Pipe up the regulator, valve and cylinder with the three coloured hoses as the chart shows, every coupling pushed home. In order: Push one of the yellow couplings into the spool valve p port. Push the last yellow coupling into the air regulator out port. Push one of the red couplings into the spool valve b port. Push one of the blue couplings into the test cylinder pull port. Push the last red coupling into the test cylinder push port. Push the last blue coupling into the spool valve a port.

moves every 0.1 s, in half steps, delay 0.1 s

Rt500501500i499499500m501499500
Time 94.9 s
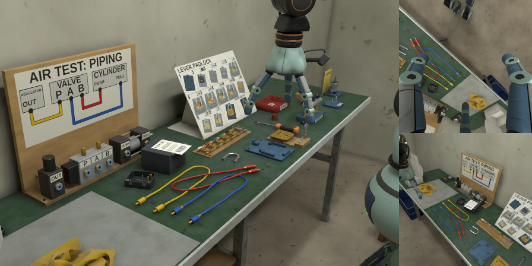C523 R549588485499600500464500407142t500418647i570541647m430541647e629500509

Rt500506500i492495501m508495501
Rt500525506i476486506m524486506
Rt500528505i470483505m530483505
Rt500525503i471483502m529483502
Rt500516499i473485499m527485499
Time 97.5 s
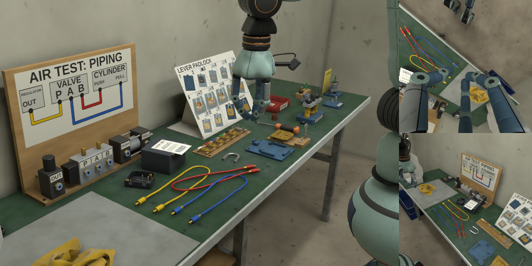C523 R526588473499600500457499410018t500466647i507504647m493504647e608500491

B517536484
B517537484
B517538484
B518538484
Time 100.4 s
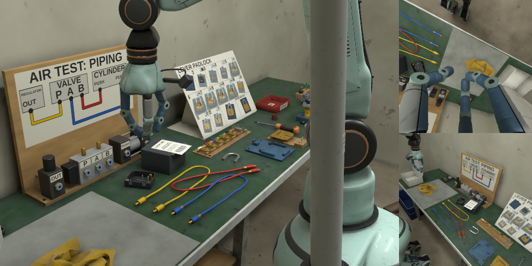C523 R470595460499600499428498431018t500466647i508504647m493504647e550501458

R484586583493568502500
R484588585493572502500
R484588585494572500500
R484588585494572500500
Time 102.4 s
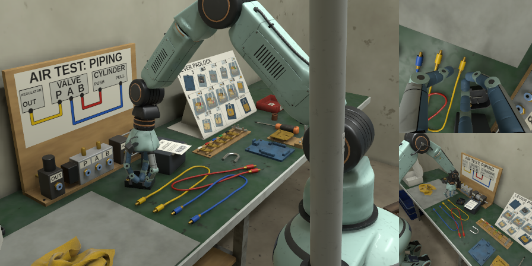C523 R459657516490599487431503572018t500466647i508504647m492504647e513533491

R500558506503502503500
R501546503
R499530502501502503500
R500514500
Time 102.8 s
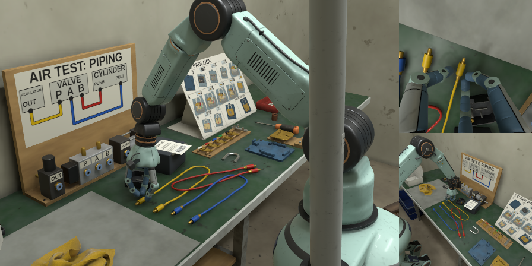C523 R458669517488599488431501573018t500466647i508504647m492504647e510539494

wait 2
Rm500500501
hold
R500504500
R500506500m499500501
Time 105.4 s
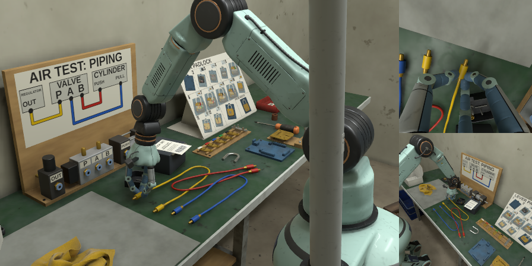C523 R458662517487599490441500580005t500478646i506502647m496501646e512534491

R489438501500570494500
R482440503502576494500t500522489i469484473m528485475
R469450505501578496500t500524487i466482469m531483471
R454464506501580498500t500527485i464481465m533482468
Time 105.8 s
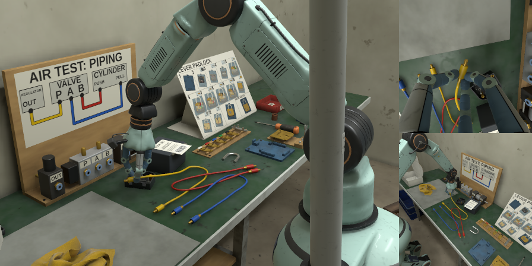C523 R453650517487599498492501600005t500478646i506502647m496501646e515528486

R444488510500580500500
R439508512501580503500
R441522515501578504500
R444528518501574504500
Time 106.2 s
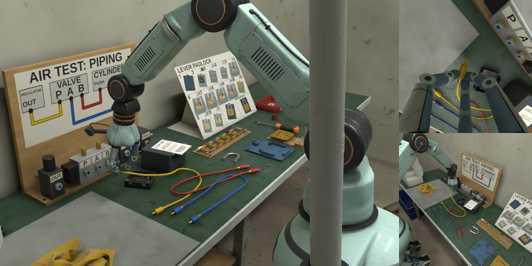C523 R441650520487599505549502587005t500478646i506502647m496501646e509534485

R448532524501558504500
R453534529501538504500
R462532526501518503500
R473524519
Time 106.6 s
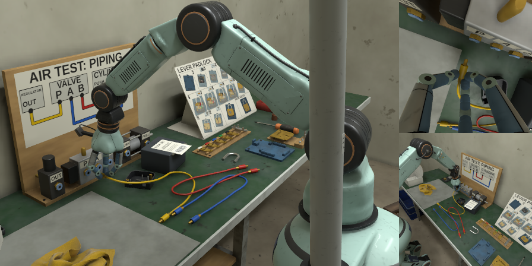C523 R431657526487599509573503568005t500478646i506502647m496501646e502545488

R486512510t500524487i466482469m531483471
Rt500519491i472485477m525486479
R500500500
Rt500519491
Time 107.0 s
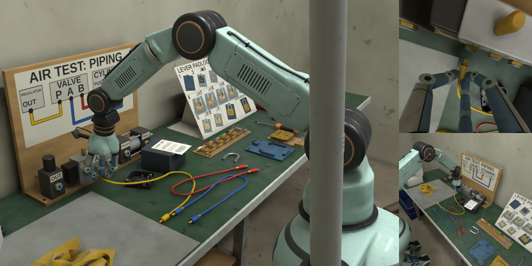C523 R429658527487599510573503568006t500478646i506502647m496502646e500547489

hold
hold
R494502506499506502500
R488502511499508502500
R488502511500506500500
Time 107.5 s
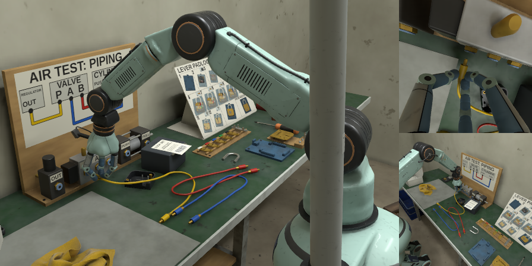C523 R428659528486599510575504566006t500478646i506502647m496502646e500548489

R489500509
R492500506
R492500506t500520490i470485475m526485478
R489500507t500523488i467483471m529484474
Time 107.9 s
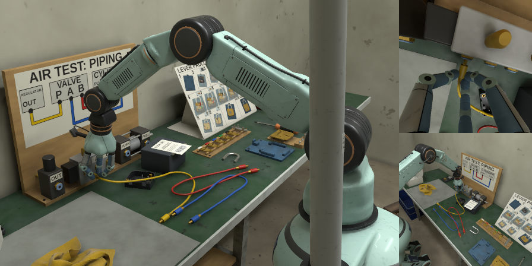C523 R426659530487599510576504565006t500478646i506502647m496502646e499551490

R489498507t500526486i465481467m532482470
R492498506t500527485i464481465m533482467
hold
R492500504
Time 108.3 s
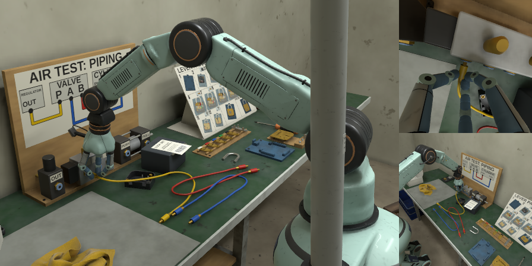C523 R425659530487599510576503565005t500479645i506502647m496502646e499552490

hold
R492500506t500531481i460478457m537479460
R481500515t500538473i455475441m542476444
R470498522t500539471i455475438m543476441
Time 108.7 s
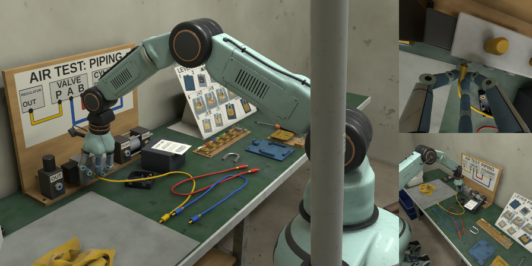C523 R424659531487599510576503565004t500479645i505502647m496502646e498553490

R473498519
hold
Ri456474438m544475440
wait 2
R489498509
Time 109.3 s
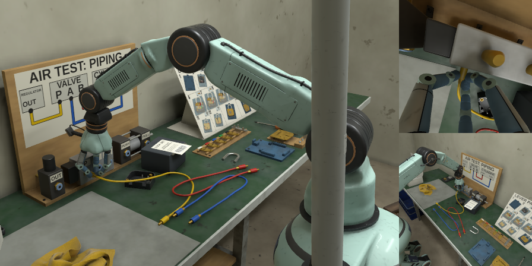C523 R423659532488599509575503566004t500481644i504503647m495503646e497555491

R494500506
R499500504
R502500501
R502500501
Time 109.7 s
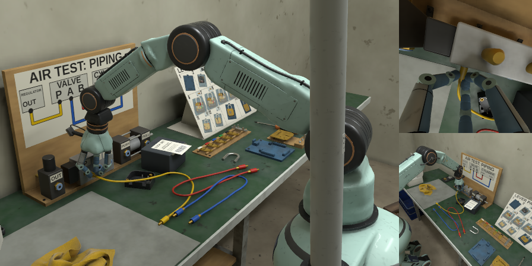C523 R423659531487599510576503565004t500480644i505502647m496502646e498553490

hold
Rt500534476i456476445m541476448
Rt500537472i455475437m543475441
Rt500521488i464480464m532481467
Rt500487499i497499497m498501500
Rt500477498i502502500m497502501
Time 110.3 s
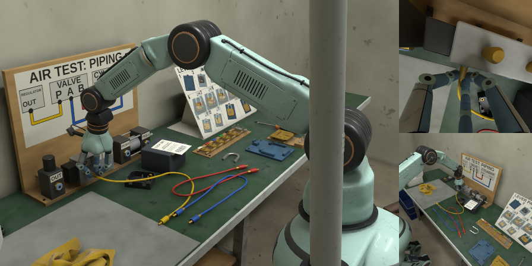C523 R423659532487599510576504565005t500478644i506502647m496501646e498553491

R499500497t500477497
Rt500489500
Rt500504503
Rt500510504i499500499m499500500
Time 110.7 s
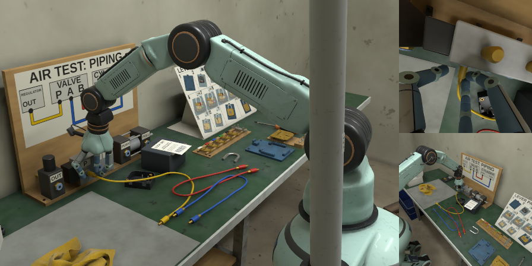C523 R423659532487599510576504565024t500457643i508504648m494504647e498553490

Rt500509502
Rm499499499
hold
Rm499498499
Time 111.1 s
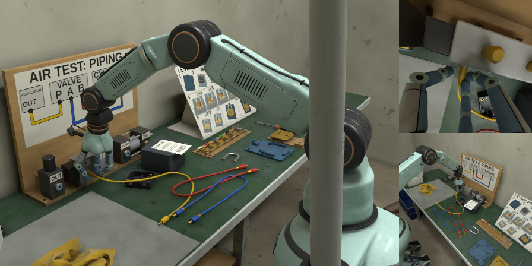C523 R423659532487599510576504565018t500467646i508504647m492504646e498553490

Rm500498500
hold
R500494500m501498501
R503472497m502498501
R513448492498494499500
R538444472499474497500m502499499
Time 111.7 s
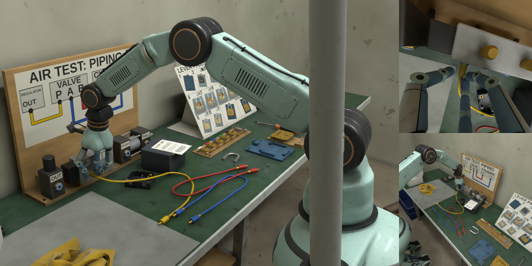C523 R424653531486599510575504566017t500467646i508504647m493503648e500548489

R562456457499452496500t500499501m500501499
R576472446498434493500
R584484441498426493500
R586492441497424495500
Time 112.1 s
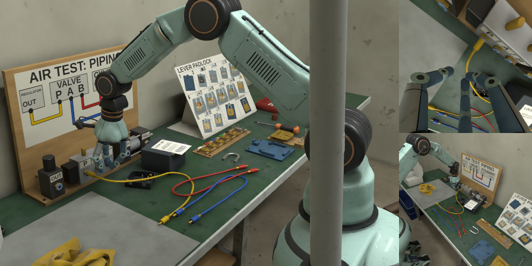C523 R440646519487599504538502592018t500466646i508504647m493503647e510532485

R586492441497422497500
R586492441497422497500
R584494439496422499500
R582502440496422501500
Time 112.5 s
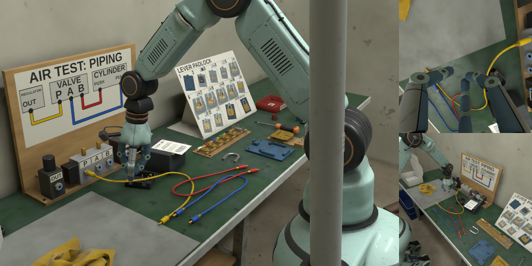C523 R459644506488599495481502598018t500466647i508504647m493504647e520521480

R581512444495424503500
R570526451495432503500
R554536461495444503500
R538536474497462501500
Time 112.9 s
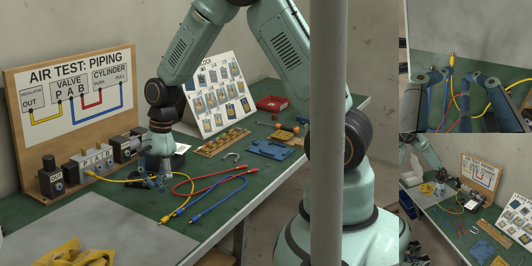C523 R474649495490599487436503577018t500466647i508504647m493504647e524517479

R527530481497478501500
R514516490
R503506497500498500500
R500500500
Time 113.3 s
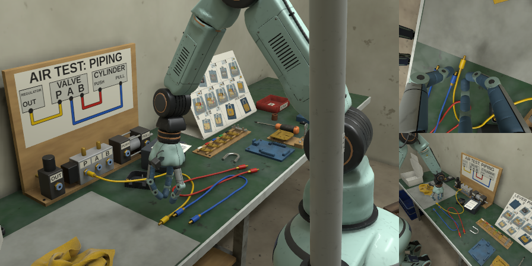C523 R478654493491599486428503570018t500466647i508504647m493504647e523518479

hold
R500504500
R499528502
R497554501501500503500
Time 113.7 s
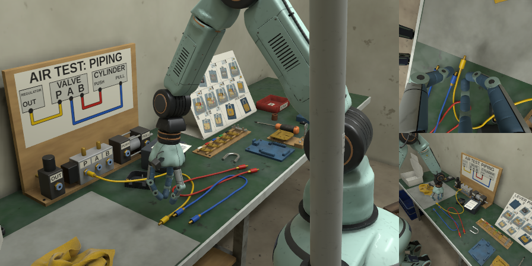C523 R477658493491599486428503570018t500466647i508504647m493504647e522520480

R497564501503500503500
R497560501505500504500
R500546500
R502530501
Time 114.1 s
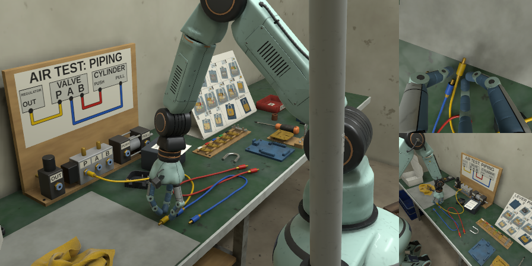C523 R477669493489599488428500570018t500466647i508504647m493503647e515527484

R500512500
R501506498m499502501
Rm498503502
Rm497504503
Rt500505500i495498500m502499501
R498502499
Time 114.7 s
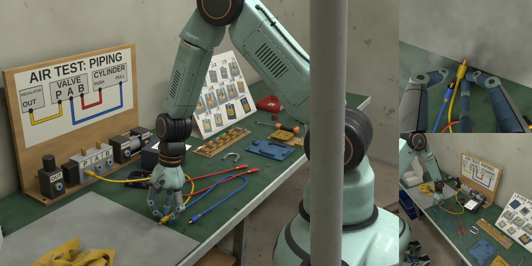C523 R477670493489599488428500570017t500467646i508504647m494503646e514528485

R496500499t500505500
R499500497t500505500m502500500
Rt500505500
R498504499t500505500
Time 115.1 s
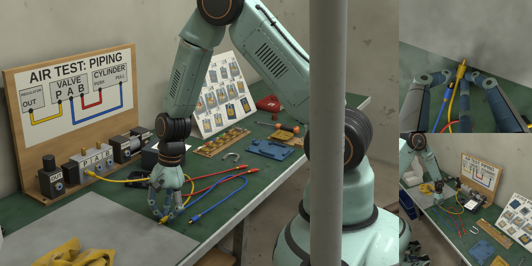C523 R477669493489599488428500570011t500474646i507503648m494502647e514528484

R498506499t500505498i489494494m509496495
R500508500t500516493i476487482m522489484
Rt500525486i465481468m532483471
Rt500527485i463481464m534482467
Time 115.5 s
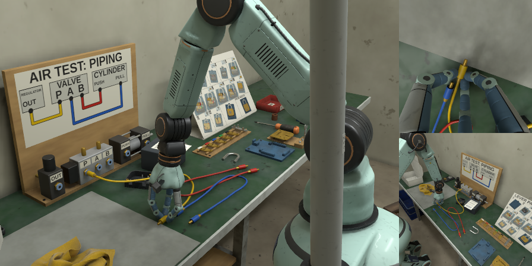C523 R477670493489599488428500570007t500477646i506501647m495501646e514528484

hold
Ri464481465
hold
R498502499
R496482499500504500500
R489456501500510500500
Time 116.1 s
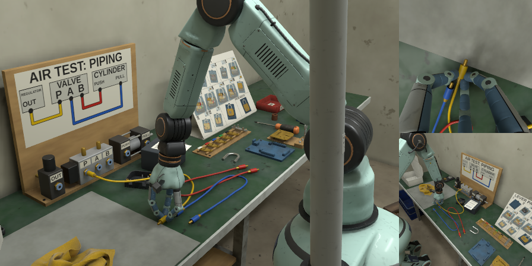C523 R477669493489599488429500570005t500478645i505501647m495500646e515527484

R483426501501532496500
R474410502500554494500t500520490i469484473m529486475
R446416506500570494500t500519491i471485475m527486477
R415436511500580494500t500522489i468483471m530485473
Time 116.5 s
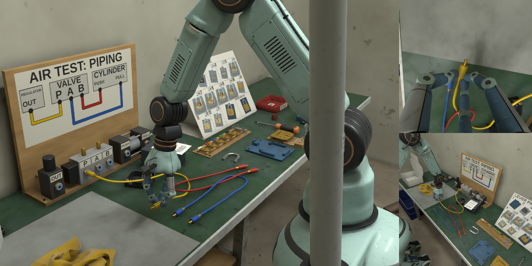C523 R472653494488599492452501588006t500478645i505501647m495501646e522518477

R391466514500584494500t500525487i465482467m533483469
R384496514501582496500t500526486i464481465m534483467
R381510513501582498500
R380514514502582501500
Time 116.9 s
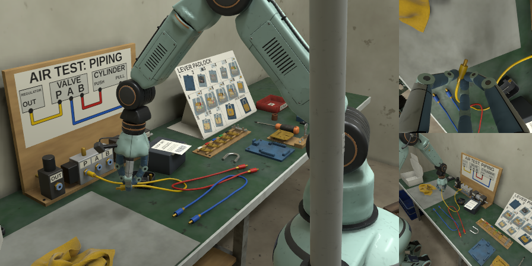C523 R448647497489599499511502599005t500478645i505501647m496501646e512526476

R381520517501584503500
R388528521501580504500
R407536529503560505500
R427540533501538504500
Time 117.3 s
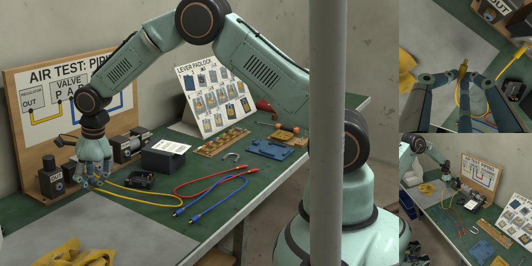C523 R421653502490599507568502574005t500478645i505501647m496501646e497543477

R451536529501518504500
R470528522
R486514512
R494506505500500500500t500520490i469484473m529485475
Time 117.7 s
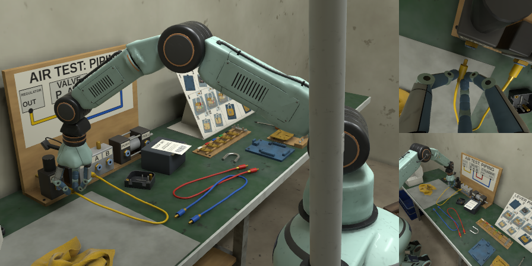C523 R414658507489599508573503568005t500478645i505501647m496501646e492554479

Rt500517492i472486477m526487479
hold
Rt500518492
hold
hold
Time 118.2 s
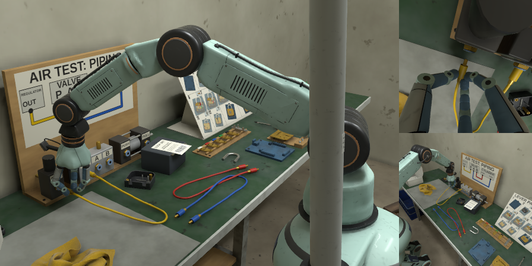C523 R413659507489599508573503568006t500477645i505501647m495501646e492554479

R495500503503500503500
R490500505505500506500
R487500507
R489500507
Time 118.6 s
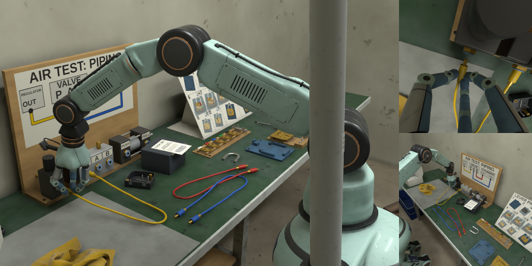C523 R412659508487599509573503568006t500477645i505501647m495500646e492554479

R491502508
R491500508
R489500507
R490500505
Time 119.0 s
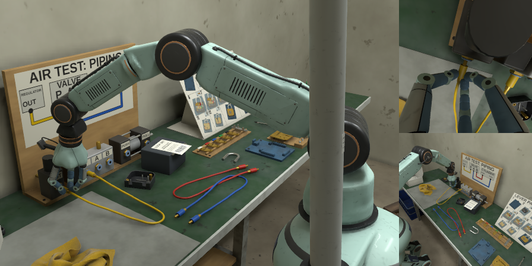C523 R410659509487599509573503568006t500477645i505501647m495501646e491557479

R492500506t500521489i469484473m529485475
Rt500523488i467482469m532484471
Rt500526486i464481465m535482467
hold
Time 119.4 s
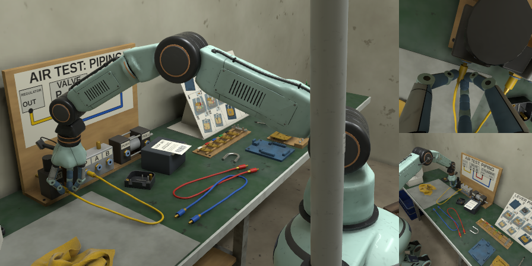C523 R409659510487599509573503568006t500478645i505501647m495501646e491558480

hold
R484498512t500530482i461479457m538480459
R471498520t500537474i456476441m543477444
R473498519501500503500t500538473i456476439m545477441
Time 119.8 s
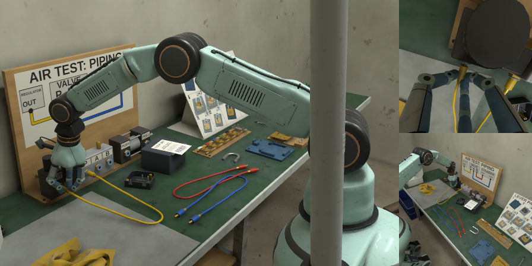C523 R408659510488599509573503568005t500478645i503501647m494501646e490561480

Rt500537473i457475438m545477440
Rm546476439
hold
hold
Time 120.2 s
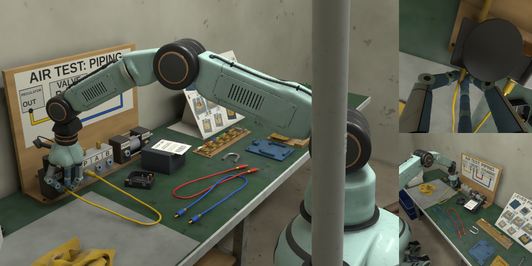C523 R407659511488599509572503569004t500481643i502503646m493502647e490562480

R489500509
R495504503t500532477i459475439m547475437
R500504500
R503504497
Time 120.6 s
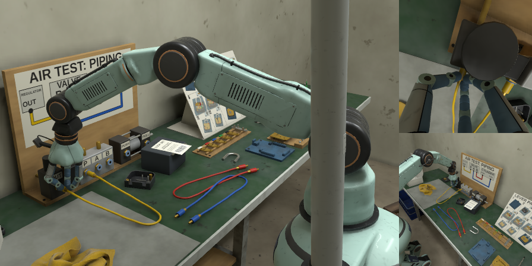C523 R407658511487599509573503569002t500483642i501502646m492502647e490560480

Ri459475440
Rm547476438
hold
hold
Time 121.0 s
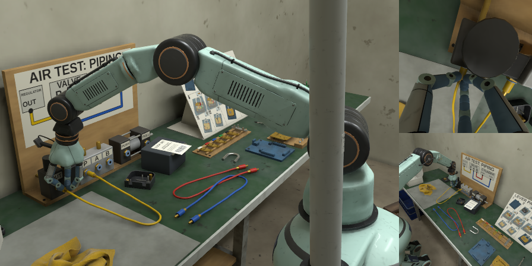C523 R407658511486599510573504568002t500483642i501502646m492502647e490559480

Rt500501497i480487481m525488481
Rt500479500i506502501m501502500
R501502498t500476499
Rt500473500m501504500
Rt500495503
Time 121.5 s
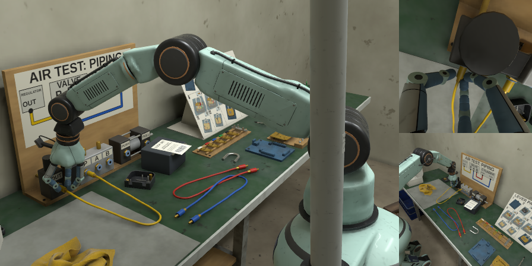C523 R408658510486599510573503568020t500462641i507503647m492503647e490559480

Rt500507504
Rt500511503i499500499
Rt500507502
hold
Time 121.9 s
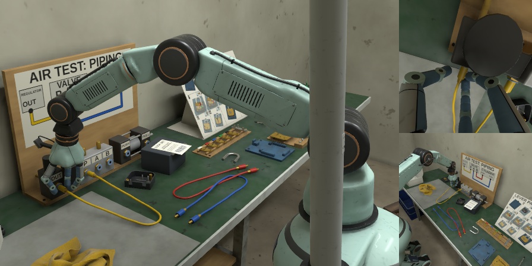C523 R407659510486599510573503568019t500465645i507504647m492504647e490559480

Rt500500501
hold
hold
R506468500
R520440502501496498500
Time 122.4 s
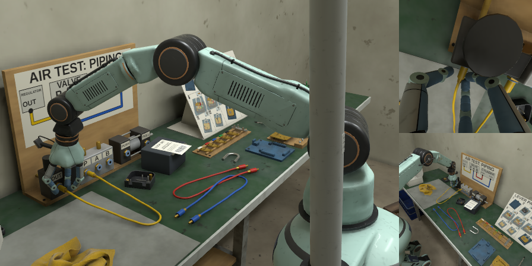C523 R408656510486599510573503568018t500466646i507504647m492504647e491557480

R555442518501484496500
R589464537502472492500
R606480548503466490500
R611490552502462488500
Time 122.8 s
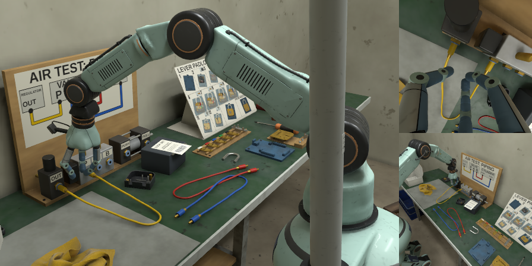C523 R425647517489599510560499580018t500466646i507504646m493504647e501541482

R613494553502460486500
R614496551502460486500
R611498552500460487500
R613498553500460487500
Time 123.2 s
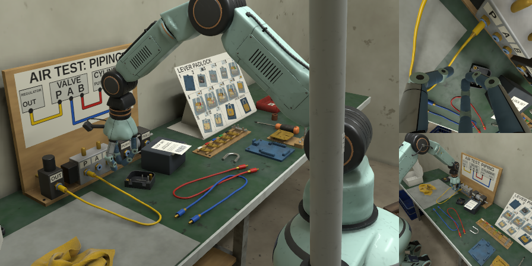C523 R450646529495599509532493594018t500466646i507504646m493504647e512531487

R613496553500460487500
R613496553500460487500
R611496554500460487500
R611496554500460487500
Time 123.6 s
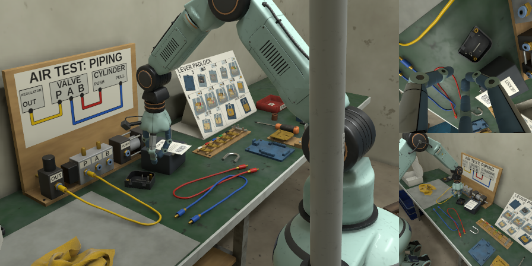C523 R475645541501600508502492600018t500466646i507504646m493504647e523525492

R613496553497460489500
R613496553497460489500
R613498553497460489500
R610502551495460488500
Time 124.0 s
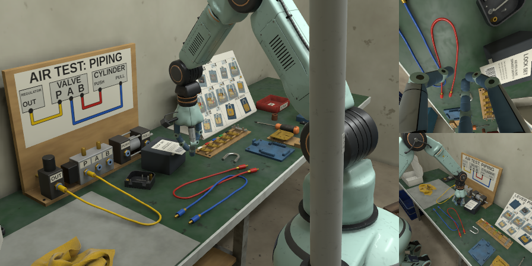C523 R500645552506600508471494595018t500466646i507504646m493504647e533522497

R610512551495460488500
R608522551495462488500
R597530545497466489500
R580536538497472491500
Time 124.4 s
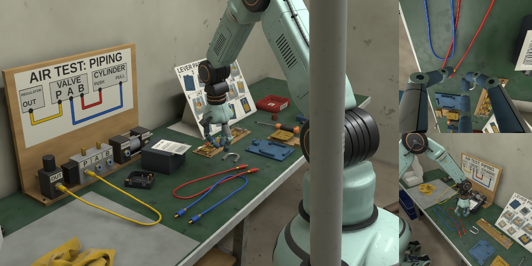C523 R524649563512599507445501583018t500466646i507504646m493504647e540523504

R561532528498482493500
R542522520499490496500
R522512509501496498500
hold
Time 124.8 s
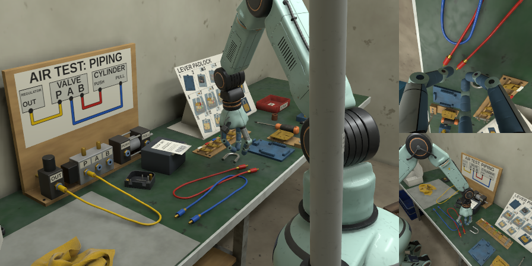C523 R534654568515599507437504578018t500466646i507504646m493504647e543527509

hold
hold
R501528503502500501500
R505554506503500503500
